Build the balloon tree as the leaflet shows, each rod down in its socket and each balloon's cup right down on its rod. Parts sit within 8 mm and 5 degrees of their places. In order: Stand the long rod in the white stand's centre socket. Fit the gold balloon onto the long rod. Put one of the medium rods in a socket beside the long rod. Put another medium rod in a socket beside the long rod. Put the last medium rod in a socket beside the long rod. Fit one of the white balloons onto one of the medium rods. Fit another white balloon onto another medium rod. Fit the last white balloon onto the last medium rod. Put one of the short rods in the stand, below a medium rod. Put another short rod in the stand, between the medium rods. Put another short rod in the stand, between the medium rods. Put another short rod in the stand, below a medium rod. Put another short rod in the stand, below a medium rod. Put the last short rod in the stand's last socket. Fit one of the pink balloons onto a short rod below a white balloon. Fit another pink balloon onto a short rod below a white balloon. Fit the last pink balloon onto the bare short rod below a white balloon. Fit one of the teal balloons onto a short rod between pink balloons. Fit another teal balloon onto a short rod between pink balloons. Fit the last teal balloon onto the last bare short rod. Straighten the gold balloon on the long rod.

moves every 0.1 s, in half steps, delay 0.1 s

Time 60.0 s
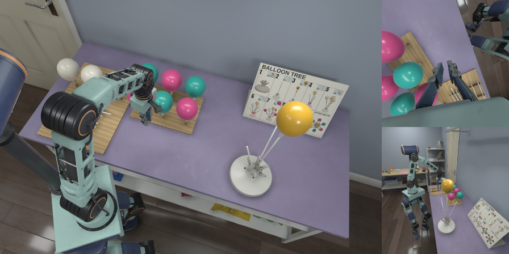C560 R462749399495600498451496413016e438631331

R403530547514492528500
R403532547514494528500
R405534547511494526500
R406536549511494524500
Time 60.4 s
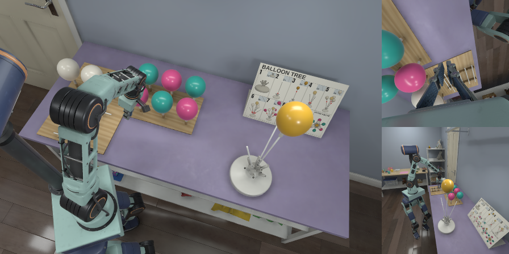C560 R441755409475597507457495410011e441634337

R404536551513494524500
R406538551512494522500
R410538550512496520500
R410540552510496518500
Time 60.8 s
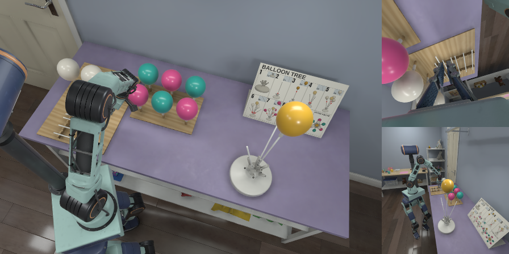C560 R420763419459590512463495407010e445639347

R408542552510496518500
R413542554512496518500
R413542554511496516500
R415544553509498515500
